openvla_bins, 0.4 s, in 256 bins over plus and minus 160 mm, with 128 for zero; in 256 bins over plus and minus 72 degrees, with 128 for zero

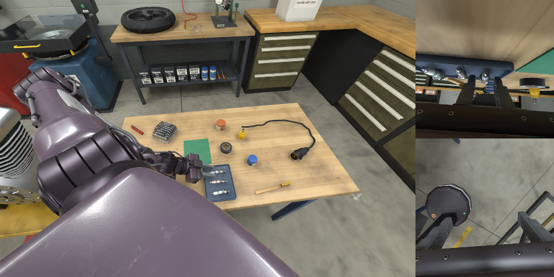R 507 393 166, 0 61 80, 73 55 -41, 110. L 17 144 680, 81 26 53, -13 -79 60, 30. Base. Head 43 53. Camera 658, 0 -61 -80

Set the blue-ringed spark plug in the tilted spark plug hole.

128 128 128 128 128 128 255 130 131 133 128 128 128 69 128 128 128 128 128
